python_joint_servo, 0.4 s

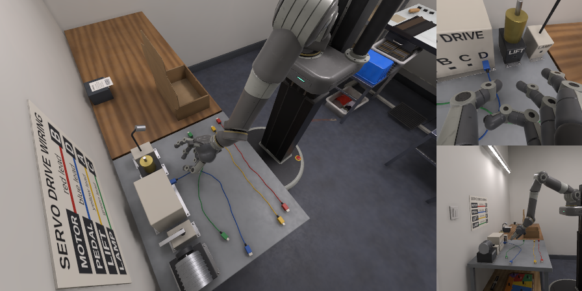R joints -26 60 -14 115 56 -38 98, 649 -10 885, 61 -37 -70, -43 -89 10, 28, tips 0 -27 176, 30 75 181, 0 25 179, -30 -25 119. Torso joints 912. Camera 800 399 1669, -33 -42 -84, -80 61 1
arm.servo_j([-0.446, 1.045, -0.239, 2.014, 0.977, -0.668, 1.704])
arm.gripper.move(0.028)
arm.move_thumb(0.000, -0.027, 0.176)
arm.move_index(0.030, 0.075, 0.181)
arm.move_middle(0.000, 0.025, 0.179)
arm.move_ring(-0.030, -0.025, 0.119)
torso.move(0.912)

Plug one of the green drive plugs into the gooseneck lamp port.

arm.servo_j([-0.541, 1.064, -0.329, 1.995, 1.353, -0.562, 1.607])
arm.move_index(0.030, 0.066, 0.181)
